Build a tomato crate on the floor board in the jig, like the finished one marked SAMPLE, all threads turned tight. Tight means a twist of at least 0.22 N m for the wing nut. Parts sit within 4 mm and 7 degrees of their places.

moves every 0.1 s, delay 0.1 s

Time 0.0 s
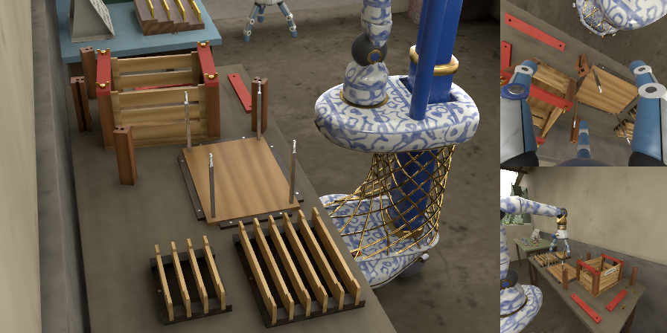C536 R512710701500600500522500402142t500418647i571541647m429541647e591649718

hold
R500498500
R500492500e500492500
R500484500e500483500
R500478500e500478500
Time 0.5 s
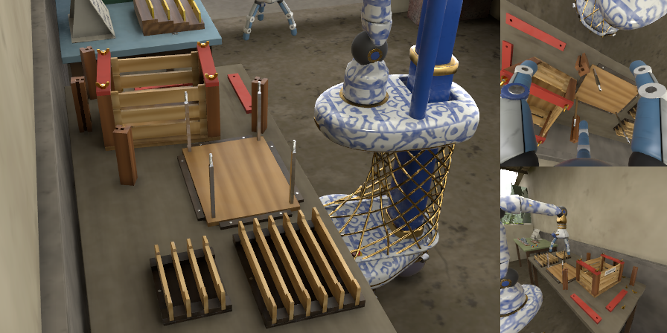C536 R512707701500600500522500402142t500418647i571541647m429541647e591648718

R500474500e500479500
R500474500e500480500
R500478500e500480500
R500480500e500480500
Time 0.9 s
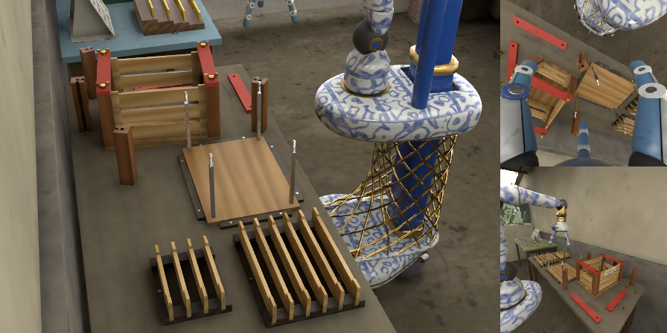C536 R512696701500600500522500402142t500418647i571541647m429541647e591639718

R500481500e500480500
R500480500e500480500
R500480500e500480500
R500481500e500480500
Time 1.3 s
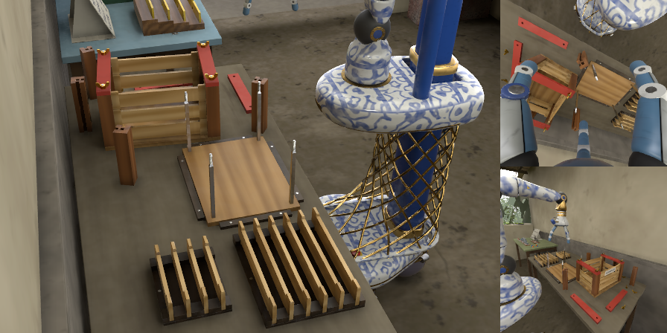C536 R512688701500600500522500402142t500418647i571541647m429541647e591630718

R500482500e500480500
R500486501e500480500
R500493501e500487500
R500498500
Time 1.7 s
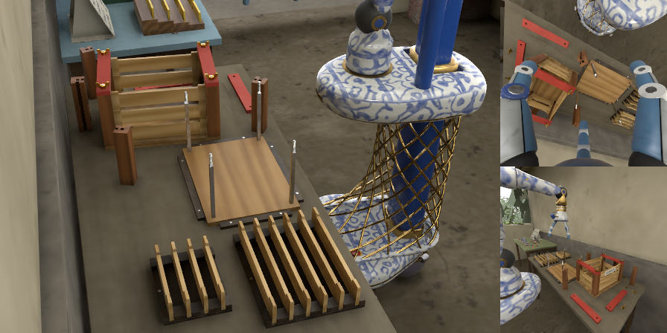C536 R512681701500600500522500402142t500418647i571541647m429541647e591621718

hold
hold
hold
R499509500500503500500t500502500i499499500m501499500
R498521500500507500500t500507500i494497500m506497500
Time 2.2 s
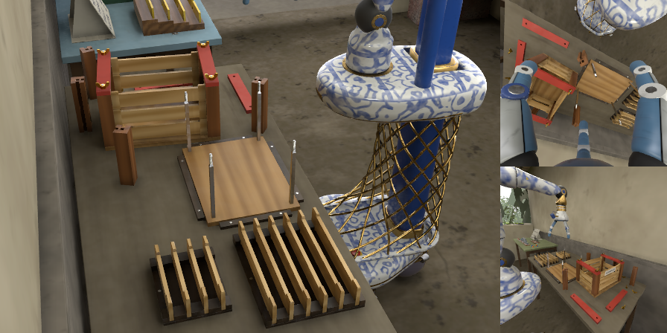C536 R512681701500600500522500402142t500418647i571541647m429541647e591620718

R497535501500511500500t500512500i490494500m510494500
R497546501500514500500t500511500i490495500m510495500
R496554501500516500500t500508499i491495499m509495499
R496558501500517501500t500506500i491495500m509495500
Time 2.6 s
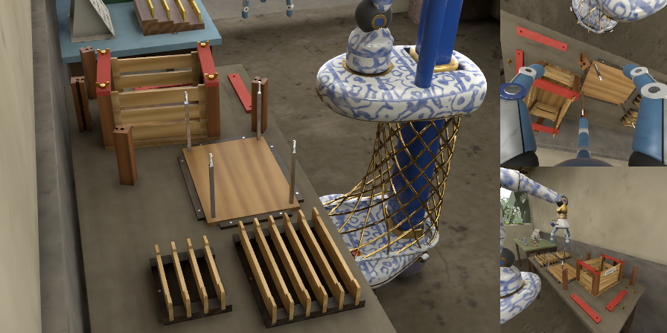C536 R511695701501600500506500400124t500430647i561535647m439535647e589620718

R496560501500518501500t500505500i491494500m509494500
R496559501500518501500t500506500i490494500m510494500
R496555501500517501500t500507500i490494500m510494500
R496549501500516501500t500508500i490494500m510494500
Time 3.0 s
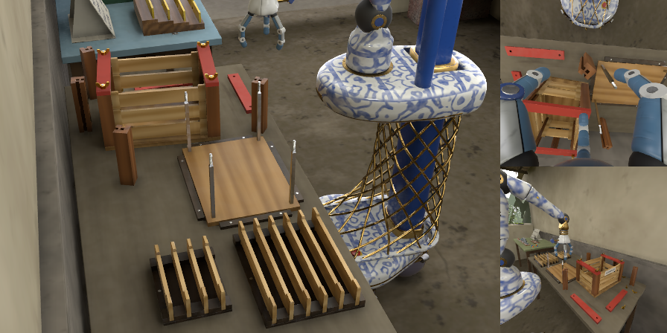C536 R509721702501600500480500402102t500438647i550528647m450528647e580621716

R498536500500512501500t500508500i490494500m510494500
R499524500500507501500t500508500i490494500m510494500
R499512500t500508500i496498500m504498500
R499503500500501500500t500509500i496498500m504498500
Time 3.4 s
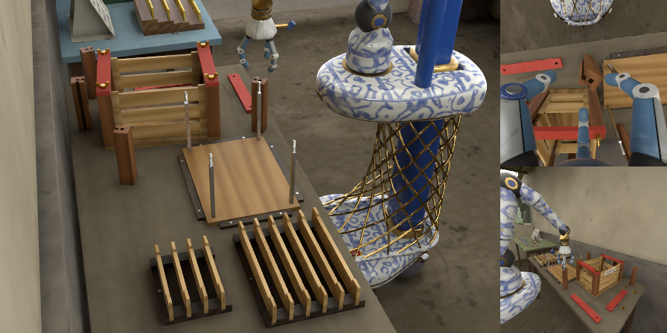C536 R508738702500600500463500407076t500448647i537521647m463521647e570624714

Rt500511500
Rt500506499i489494498m511494498
Rt500501500i498499500m502499500
Rt500502500i498499500m502499500
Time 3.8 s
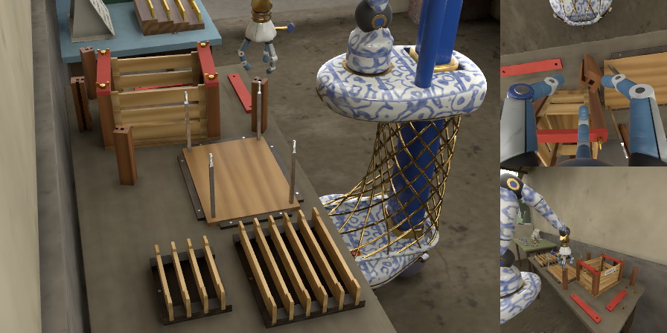C536 R508738702500600500462501407060t500459647i532518647m468518647e569624714

Ri504502500m496502500
Rt500503500
R500501500i502501500m498501500
R501509500
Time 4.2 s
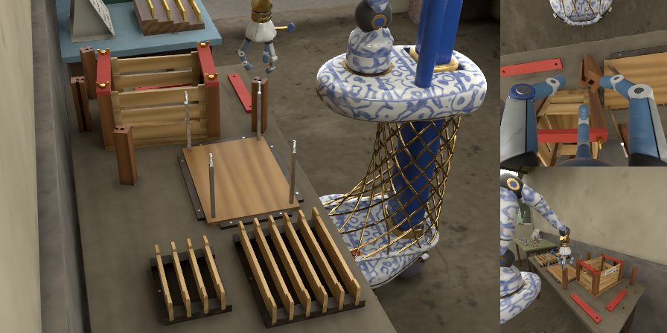C536 R508738702500600500462500407059t500461647i532518646m468519646e569624714

R502518499499499501500
R501526499
R501530500500499500500
R501526500
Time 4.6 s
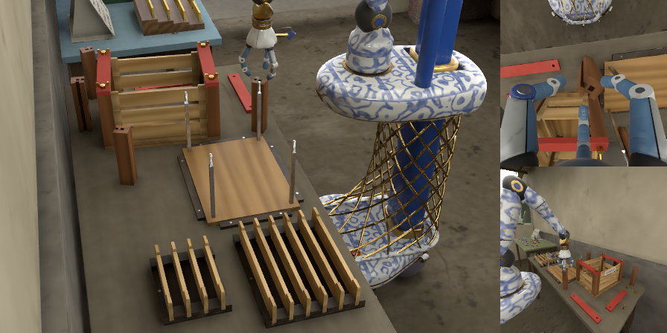C536 R508746702500600500463499407060t500462647i533519646m467519646e565625713

R500517500
R500508500
hold
hold
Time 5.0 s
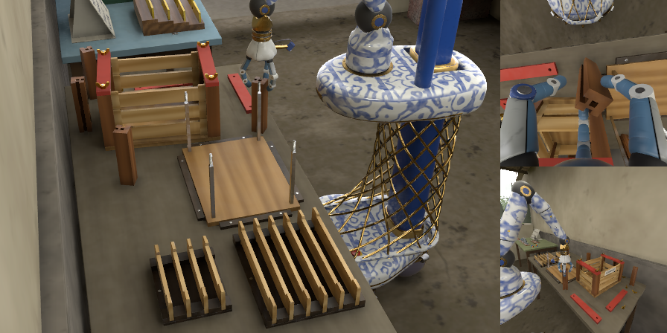C536 R509754702500600500464500407060t500462647i533519646m467519646e559628712

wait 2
Rt500503500i498499500m502499500
Rt500508500i493496500m507496500
Rt500512500i490494500m510494500
Rt500512500i490494500m510494500
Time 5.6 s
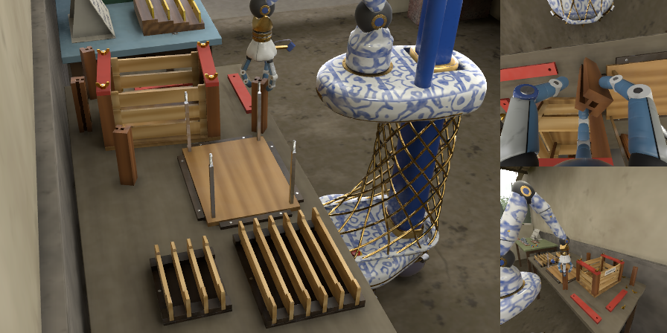C536 R509754702500600500464500407050t500468647i529517646m471517646e559628712

Rt500512500i490494500m510494500
Rt500512500i501501500m500501500
Rt500512500m499502499
Rt500500498i492498497m508497497
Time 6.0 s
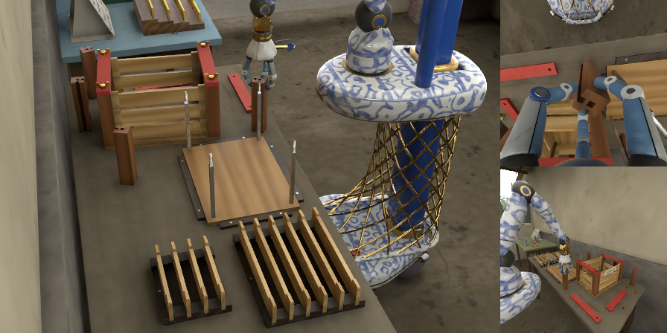C536 R509754702500600500464500407034t500483647i526513648m475513647e559628712

Rt500501497i485493495m514493495
Rt500504495i480489492m519490492
Rt500507496i480491492m519491492
Rm519493492
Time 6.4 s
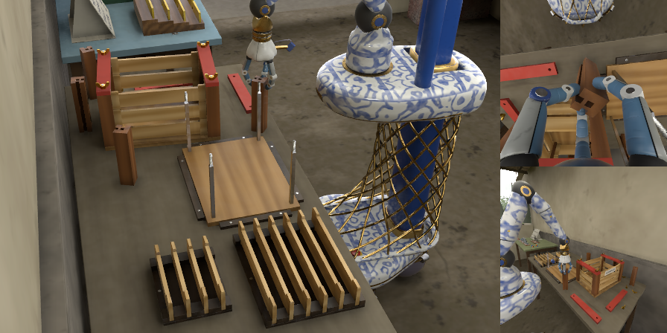C536 R509754702500600500464500407027t500486644i524510646m477509646e559628712

Rt500504498i480494492
Rm519495493
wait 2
R501489499
R504477497500498500500
R509463492500496500500m519496492
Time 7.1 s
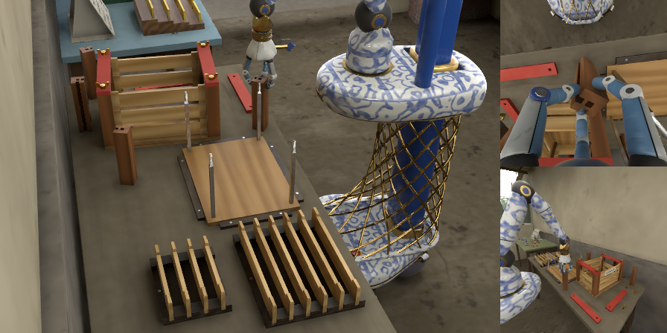C536 R509752702500600500464500407027t500486643i524509646m477509646e560627712

R513453487500494500500
R515446483499493500500
R516443481499492499500
R517442481500492499500
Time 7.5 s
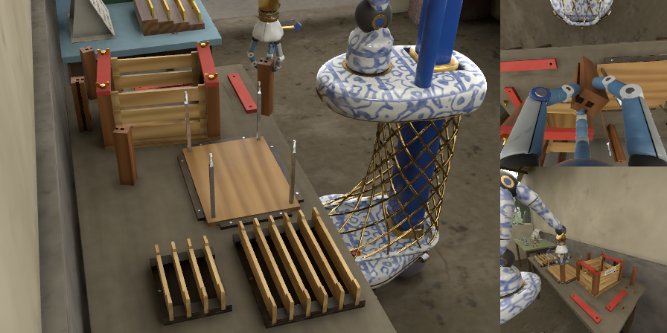C536 R513733697499600499471499404027t500486643i524509646m477509646e577622715

R518443480500493499500
R518445476499493499500
R517447472499492499500m519496492
R517453464500490499500
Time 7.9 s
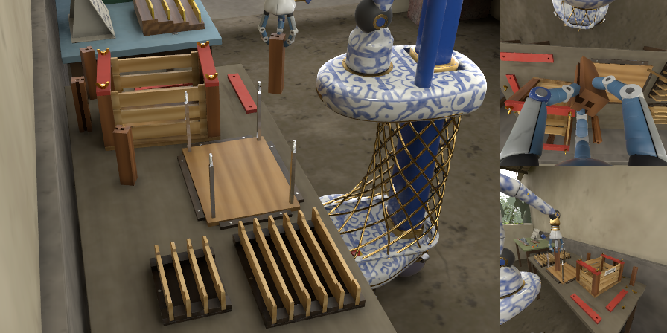C536 R521709688499600499482499402027t500486643i524509646m477509646e593620718

R516462456500489499500
R512477447499487499500
R508491440499486499500
R504498436499488499500
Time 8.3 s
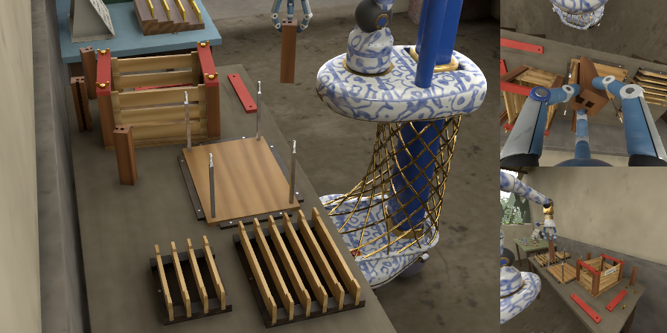C536 R527693669499600499498499400027t500486643i524509646m477509646e594620717

R501500436499490499500
R500501437498491500500m520496492
R499501436498492500500
R499500436499493500500
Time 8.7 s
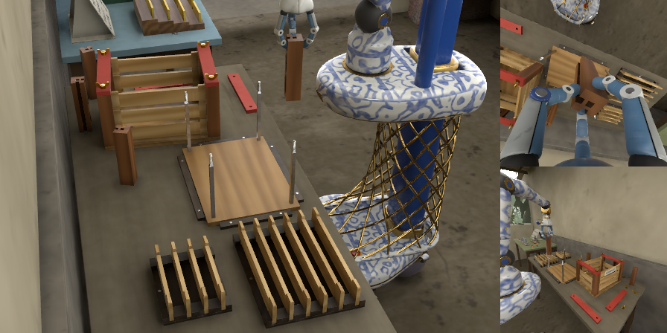C536 R528692642500600499514499401027t500486643i524510646m477509646e579622707

R498500437499494500500t500503499
R498501441498494500500
R498501447498495500500i479495492
R498501459499496500500i479495491
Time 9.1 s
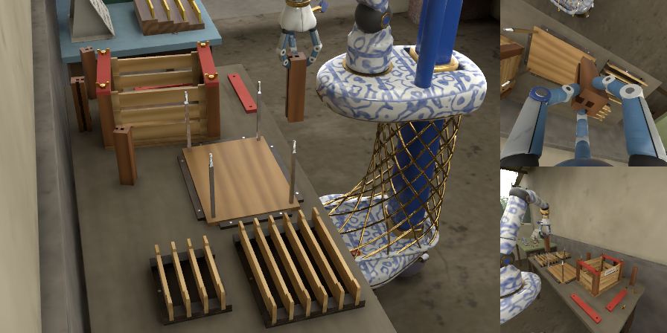C536 R528692616501600499524498403027t500486644i524509646m478509646e564631689

R499501472
R499500487
R500500496
hold
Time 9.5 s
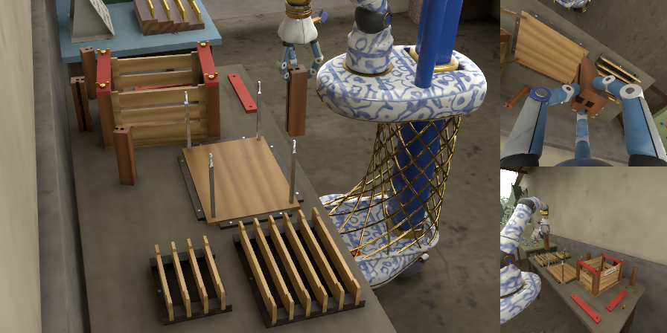C536 R527693603501600498527498404027t500486644i524509646m478509646e559639678

hold
R500499500499500500500
hold
R500499501
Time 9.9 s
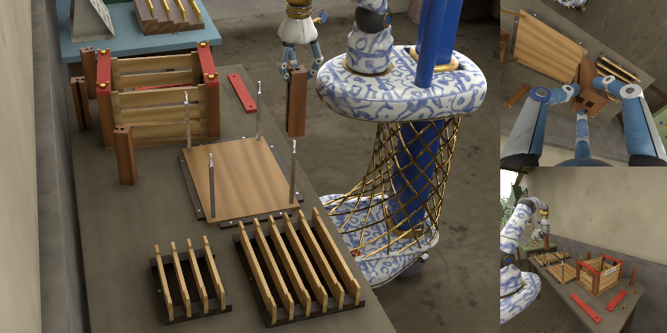C536 R527693603501600497527497404027t500486644i524509646m478509646e559638678

hold
R500500500
R500505500500499500500
R501509500500498501500
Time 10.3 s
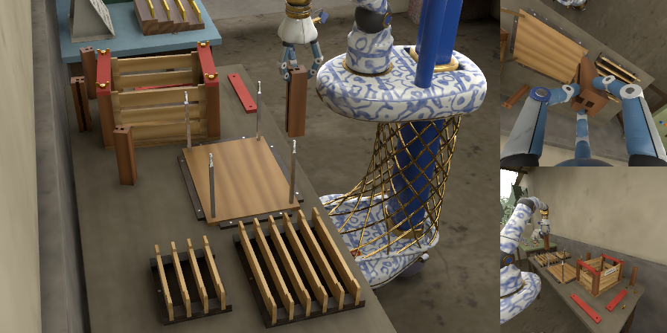C536 R527693603501600497527497404027t500486644i524509646m478509646e559638679

R501510500499498501500
R501510500
R500506500500499500500
Rm520496491
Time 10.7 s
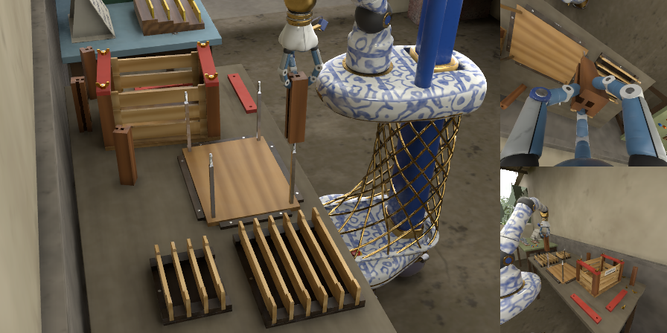C536 R527698603500600496529497404027t500486644i524509646m478509646e560638680

Ri478496491
hold
R500500501
R500501501
R500503500t500502499
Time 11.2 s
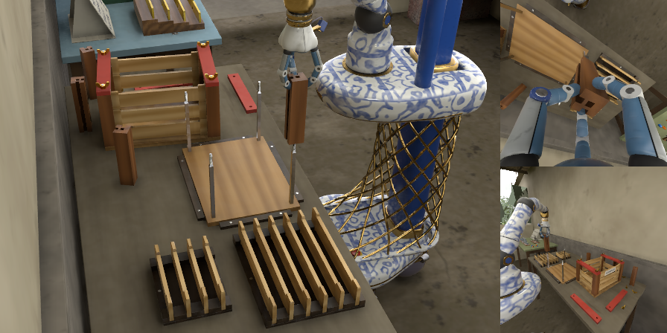C536 R527698603500600497530497405027t500486644i524510646m478509646e559638679

R500504500
R500505500
R500504500m520497492
R500504500
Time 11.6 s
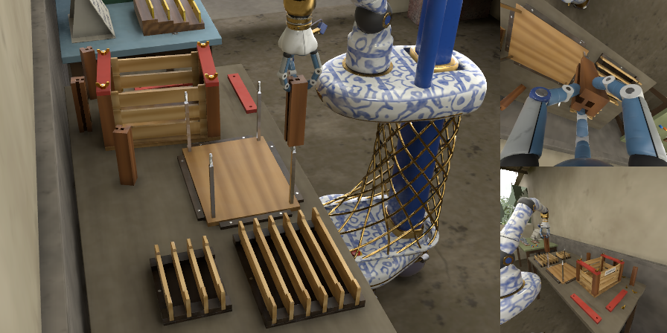C536 R527700603500600497530497405027t500486644i524510646m478509646e559638679

hold
hold
Ri478495491
hold
R500501501
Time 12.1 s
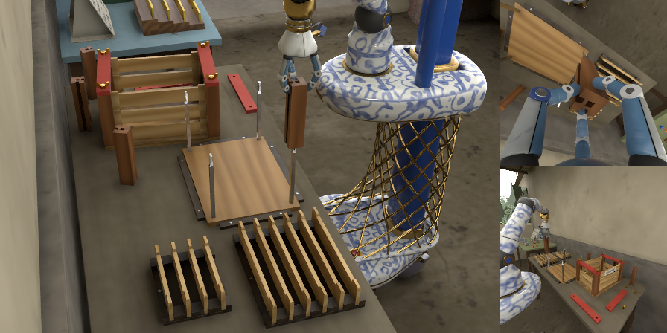C536 R527701603500600497530497405027t500486644i524510646m478509646e559638680

R500509501
R500518500
R500530499
R500538500
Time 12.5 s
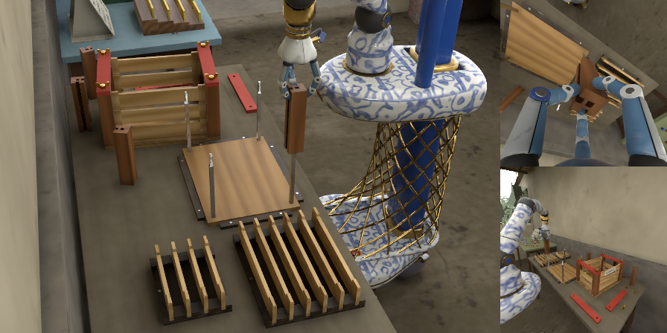C536 R527707603500600497530497405027t500486644i524510646m478509646e559638680

R500542500
R500543500
R500544500
R499543500
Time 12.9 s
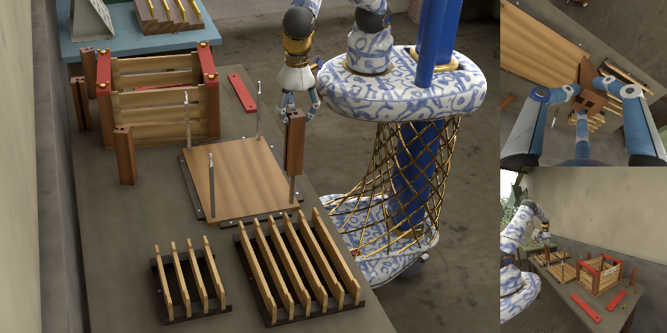C536 R527726603500600497530497405027t500486644i524510646m478509646e556640678

R500542500
R500540500
R500532501
R500523501
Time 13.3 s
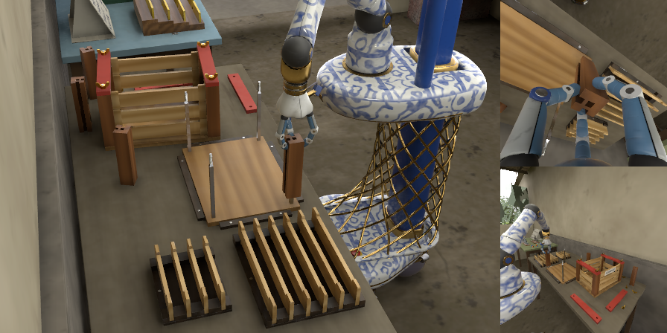C536 R527744603500600497530497405027t500486644i524510646m478509646e553645674

R500515501
R500510500t501501500
R499505500
hold
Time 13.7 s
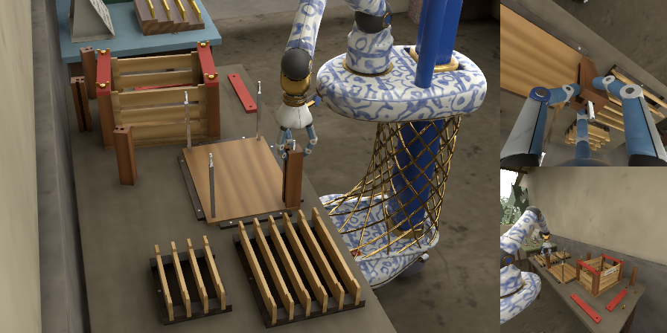C536 R527750603500600497530497405027t500486644i524510646m478509646e551648672

hold
R500500500i484495493m514496494
Rt500501500i494499499m505499499
Rt500499500i500501500m500501500
Ri501501500m499501500
Rt500498500i501501500m499501500
Rt500497500i501501500m498501500
Rt500492501i504504500m496504500
Rt500484502i508508500m491509500
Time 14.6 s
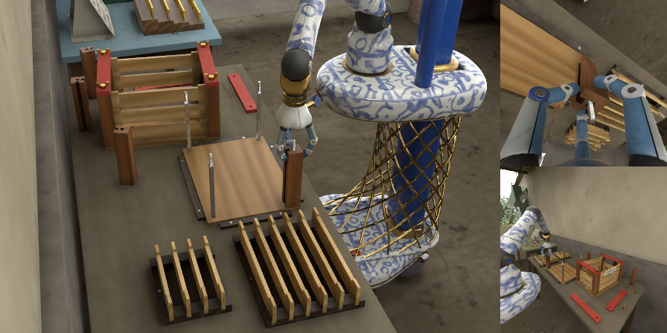C536 R527750603500600497530497405032t500484644i527511647m475510646e551648672

Rt500485502i506507500m491510500
Rt500490501i502504500m495506500
Ri498500500m500501500
Rt500498500m503498500
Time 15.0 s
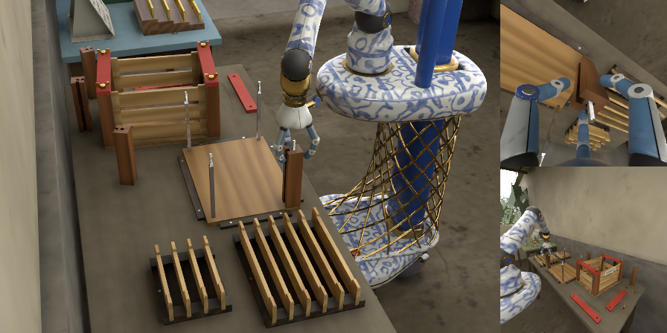C536 R527750603500600497530497405057t500467646i533518647m467519647e551648672

hold
Ri499500500
hold
hold
R500492500t500497500i502502500m498502500
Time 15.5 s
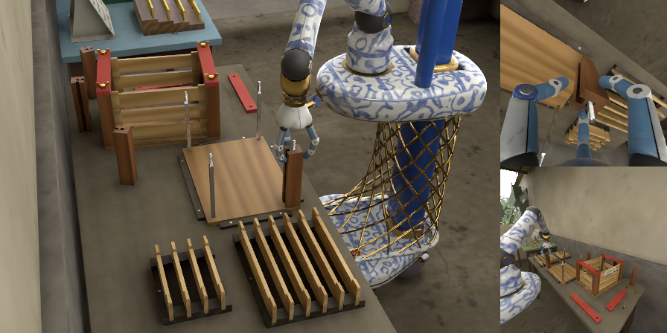C536 R527750603500600497530497405054t500465646i531517647m469517647e551648672

R500482500
R500471500504497502500
R501465500508493503500t500499500
R501467499512489505500m499500500
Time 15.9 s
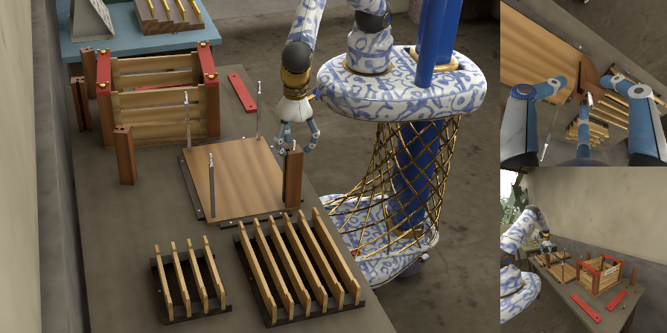C536 R527743603499600499532499405059t500463646i532519647m468519647e553646673

R501470499515486507500
R502478499513488507500
R502486499509492505500
R500493500505496503500
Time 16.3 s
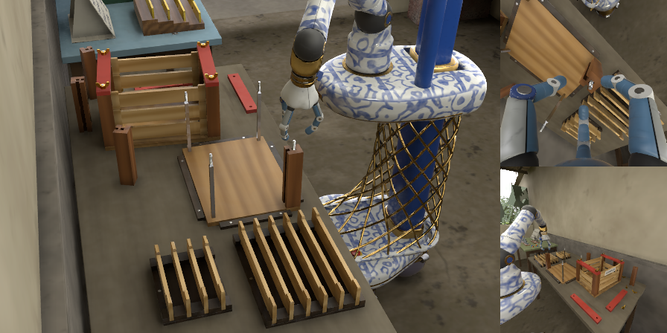C536 R527731603489598515547519413060t500462646i533519647m467519647e558647668

hold
hold
hold
B503498500
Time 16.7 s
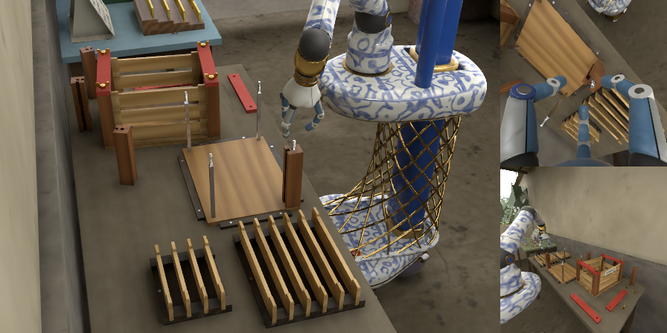C536 R527729603486597519549523416060t500462646i533519647m467519647e559648666

B510495501
B517492502
B523489503
R500500500 B528487504
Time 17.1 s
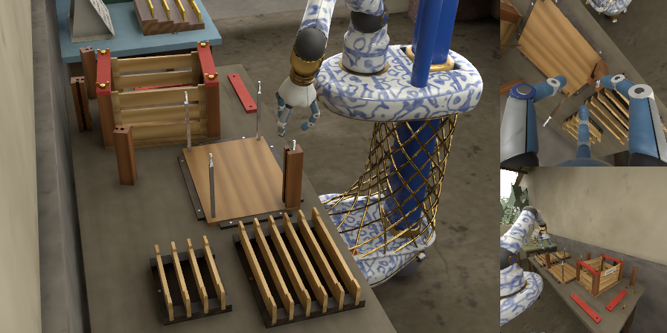C536 R523729604486597519549524416060t500462646i533519647m467519647e554648667

B533484504
B538482504
B542480505
B544479505
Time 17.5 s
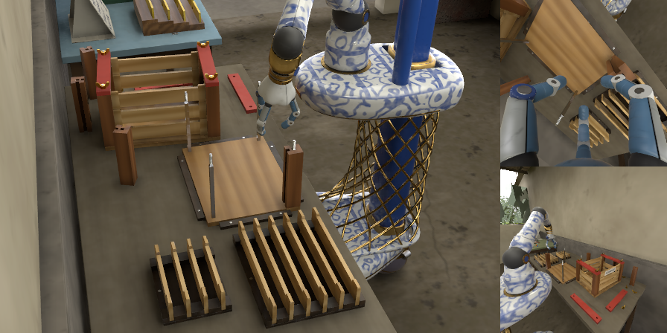C536 R510729606486597519550524417060t500462646i533519647m467519647e540648670

B544478505
B544479505
B544479505
B542480505
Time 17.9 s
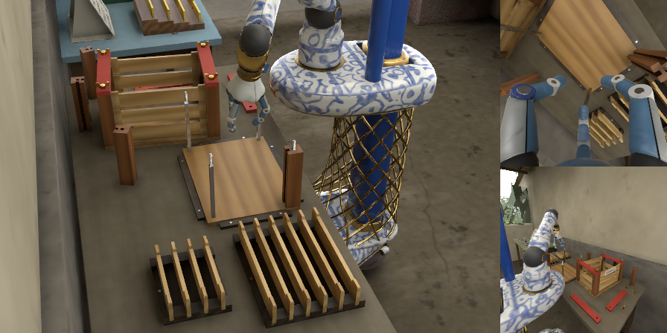C536 R491729609486597519551524418060t500462646i533519647m467519647e520648674

B538482505
B534484504
B528486503
B523489503
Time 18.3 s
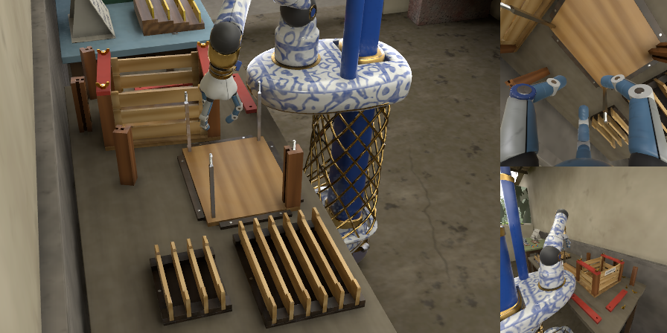C536 R474729612485597519553523418060t500462646i533519647m467519647e503648676

B516492502
B509496501
hold
hold
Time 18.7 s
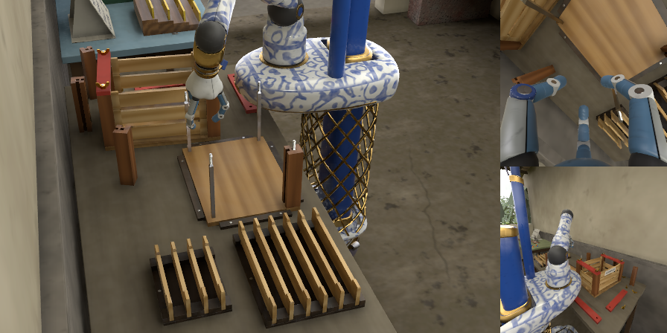C536 R467729613485597518553523419060t500462646i533519647m467519647e495648678

hold
hold
R489498501
R477496502
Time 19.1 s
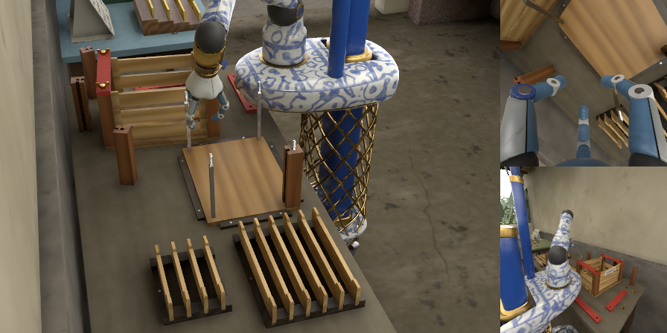C536 R467729613485597518553524419060t500462646i533519647m467519647e495648678

R461494505
R449492509
R442492514
R440492517500498500500
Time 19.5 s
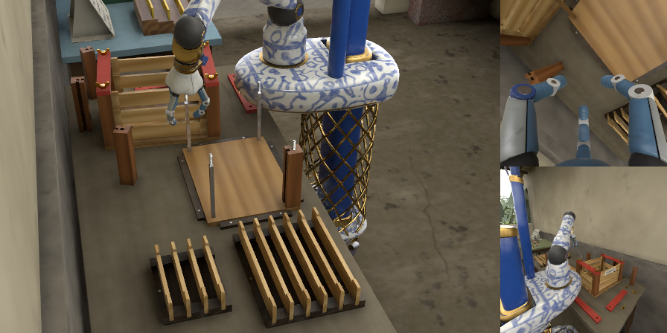C536 R452727615486597519553523419060t500462646i533519647m467519647e489651678

R441493522500488500500
R442495526500477501500
R444496531500472501500
R446497533500472501500
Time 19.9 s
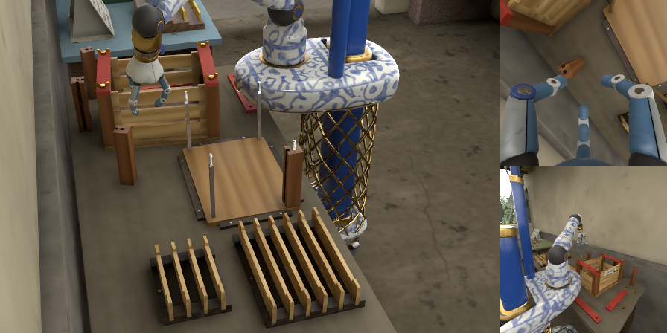C536 R426724624483597516567523429060t500462646i533519647m467519647e479655683

R447498537500472501500
R449499539500472500500
R450500542500472500500
R452502544500472501500
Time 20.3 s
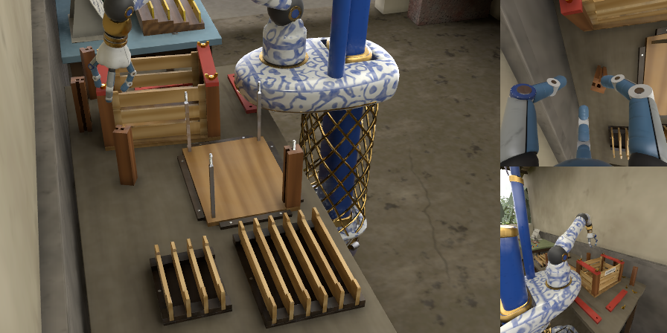C536 R403723639478597508590523463060t500462646i533519647m467519647e470654695

R455505546500472501500
R458508548500472501500
R461511550500475500500
R464514552500481500500
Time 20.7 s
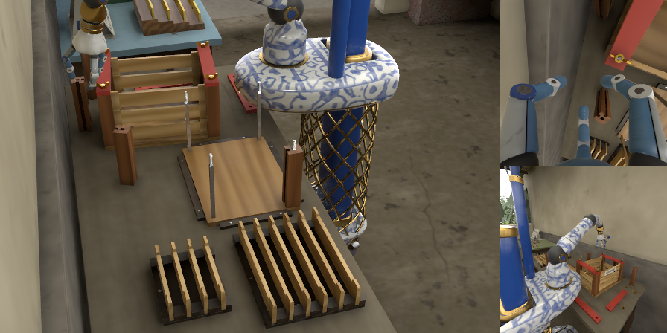C536 R383725658477597498597523503060t500462646i533519647m467519647e461656709

R467517553500489501500
R471519554
R476520551
R481520547
